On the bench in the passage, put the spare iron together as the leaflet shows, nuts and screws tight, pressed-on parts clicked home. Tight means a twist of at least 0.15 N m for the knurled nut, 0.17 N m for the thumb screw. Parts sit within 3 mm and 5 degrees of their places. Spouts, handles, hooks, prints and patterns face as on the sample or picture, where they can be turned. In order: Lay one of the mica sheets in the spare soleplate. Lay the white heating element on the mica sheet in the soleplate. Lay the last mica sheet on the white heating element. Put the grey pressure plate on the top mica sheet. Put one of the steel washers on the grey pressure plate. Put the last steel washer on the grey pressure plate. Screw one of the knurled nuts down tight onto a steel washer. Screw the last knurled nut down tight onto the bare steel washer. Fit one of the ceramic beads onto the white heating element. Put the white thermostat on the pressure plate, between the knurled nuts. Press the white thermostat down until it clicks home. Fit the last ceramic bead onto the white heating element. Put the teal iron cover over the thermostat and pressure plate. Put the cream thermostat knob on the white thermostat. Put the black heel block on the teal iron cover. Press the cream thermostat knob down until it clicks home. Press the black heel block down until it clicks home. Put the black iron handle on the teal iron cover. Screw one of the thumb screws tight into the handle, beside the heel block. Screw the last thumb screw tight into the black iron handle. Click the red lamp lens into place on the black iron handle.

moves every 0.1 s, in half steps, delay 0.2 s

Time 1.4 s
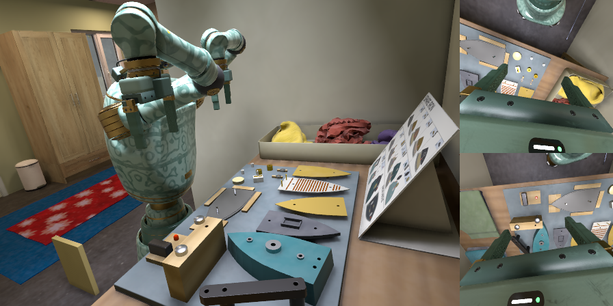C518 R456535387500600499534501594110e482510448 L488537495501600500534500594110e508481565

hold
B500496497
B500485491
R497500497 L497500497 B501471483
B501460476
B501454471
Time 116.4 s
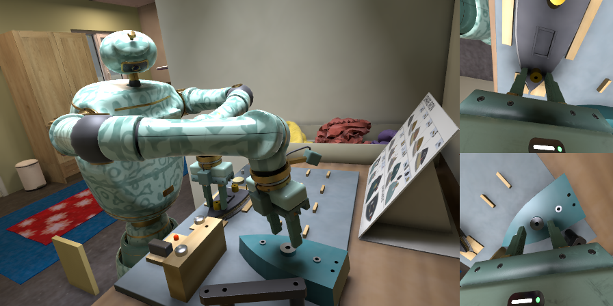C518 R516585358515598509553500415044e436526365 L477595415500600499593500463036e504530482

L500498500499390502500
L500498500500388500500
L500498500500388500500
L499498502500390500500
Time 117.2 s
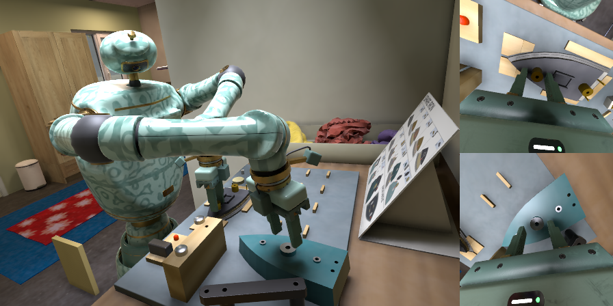C518 R516585358515598509553500415044e436526365 L478595415500600499525501597036e499514480

L499498502498476499477
hold
hold
L501500498
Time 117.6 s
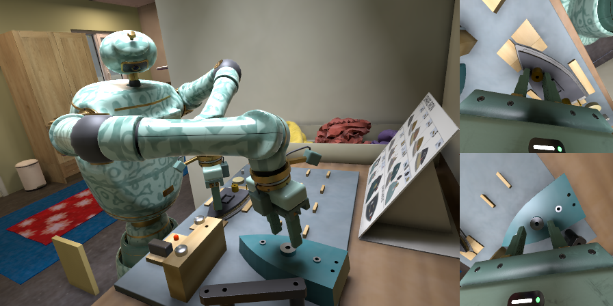C518 R516585358515598509553500415044e436526365 L478595416501600499486501599021e496509479

L501500498500510500500
L501500498500550500500
L501500498500594500490
L501500498500616500500
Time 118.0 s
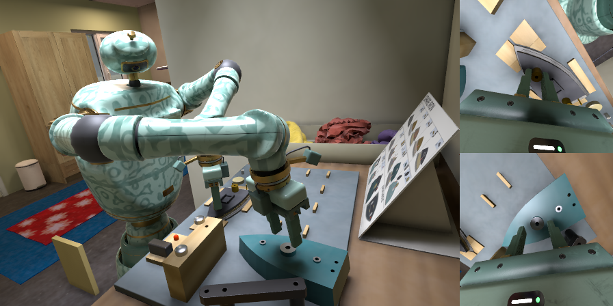C518 R516585358515598509553500415044e436526365 L478595416501600499493501600021e496509479

L501500498500620500500
L500500500500620500500
L500500500500620500500
L500502500500618500500
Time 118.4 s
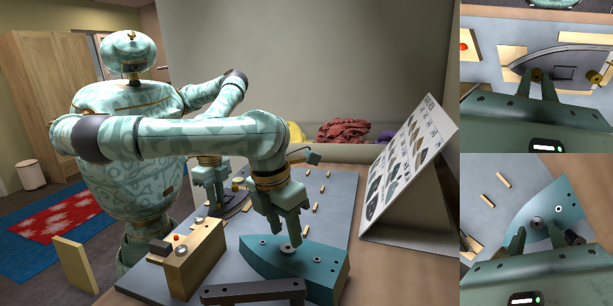C518 R516585358515598509553500415044e436526365 L477595416500600499570501571021e501518481

L500502500501618498500
L500502500501618498500
L500502500501618498500
L501502503501616498500
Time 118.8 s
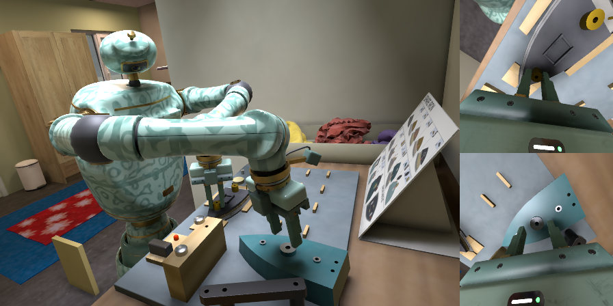C518 R516585358515598509553500415044e436526365 L477595415500600499600500501021e504527482

L501502503501618498500
L501502503501618498500
L502502501499618497500
L502502501498618499500
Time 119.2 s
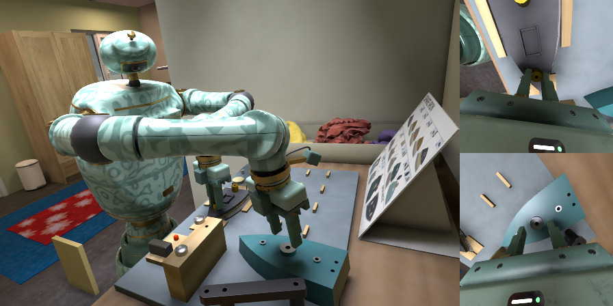C518 R516585357515598509553500415044e436526365 L477595416500600500555500416021e504535483

L502502501498618499500
L502502501498618499500
L502502501498608499500
L503502499498568499500
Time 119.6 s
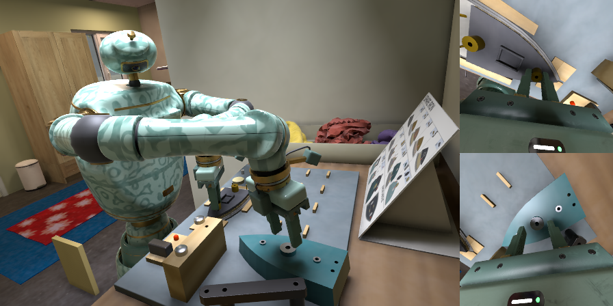C518 R516585358515598509553500415044e436526365 L477595416500600500469500405021e504543483

L503502499498524499500
hold
hold
L503502499498540499500
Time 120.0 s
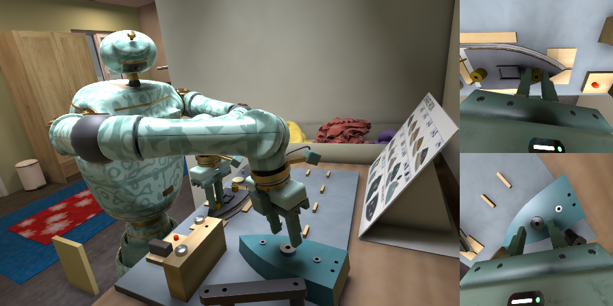C518 R516585358515598509553500415044e436526365 L477595416500600500433500426021e503547483

L503502499498582499500
L503502499498596499500
L503502499498596499500e489538502
L501502498500598500500
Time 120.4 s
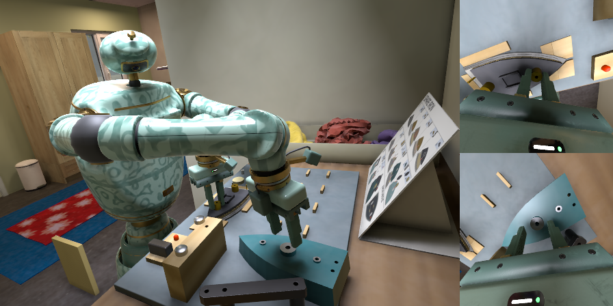C518 R516585358515598509553500415044e436526365 L477595416501600500410500457021e503549483

L501502498499598502500
L501502498499598502500
L501504498499596502500
L499504497499596502500
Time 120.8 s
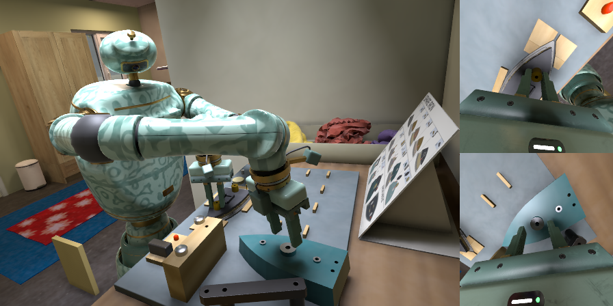C518 R516585358515598509553500415044e436526365 L478595416501600499404501529021e500556483

L499504497499592502500e480534497
L498504499499558502500
hold
hold
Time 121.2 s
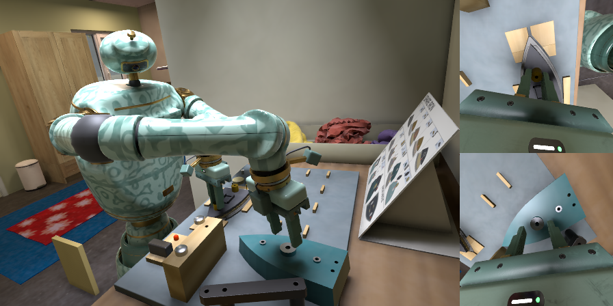C518 R516585358515598509553500415044e436526365 L478595416501600499443501582021e497562483

hold
hold
L498504499500500500516
hold
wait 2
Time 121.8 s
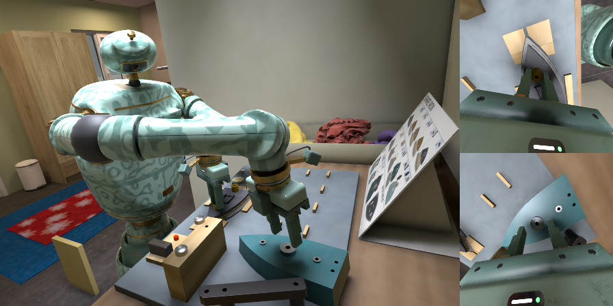C518 R516585358515598509553500415044e436526365 L478595416501600499447502584021e497563483

L497498501499474502500
L497498501499430502500
L500498500500398500500
L500498500500388500500e516470502
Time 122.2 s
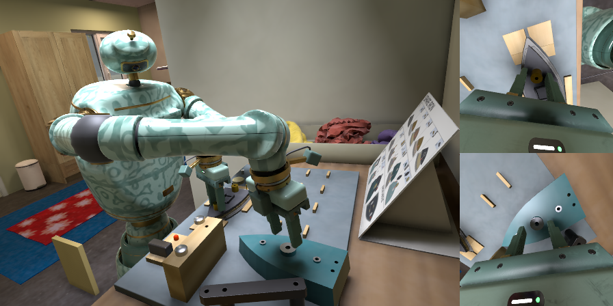C518 R516585358515598509553500415044e436526365 L478596416500600499440501580037e497563483

L499498502500388500500
L499498502500390500500
L499498502500390500500
L497498501500388500500e510472502
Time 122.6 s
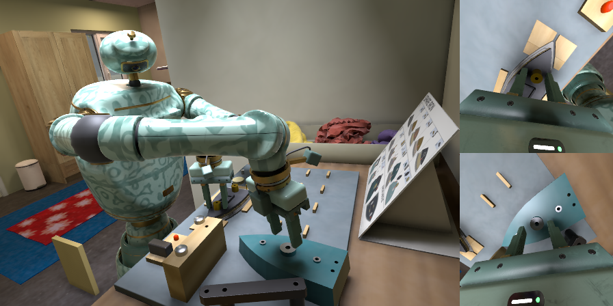C518 R516585358515598509553500415044e436526365 L478595416501600499401501512037e500556483

L500498500500388500500
L500498500500388500500
L500498500500390500500
L498498499500390500500
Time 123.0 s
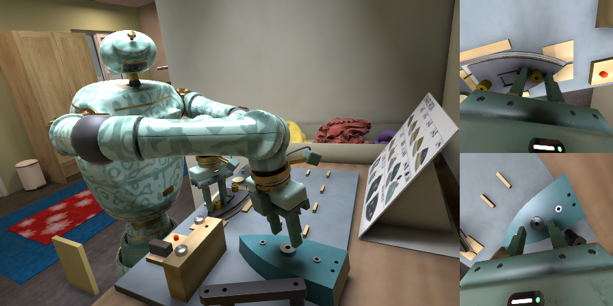C518 R516585358515598509553500415044e436526365 L478595416501600499425500434037e503549483

L498498499500388500500
L498498499500388500500
L500498500498388499500
L500498500497388501500
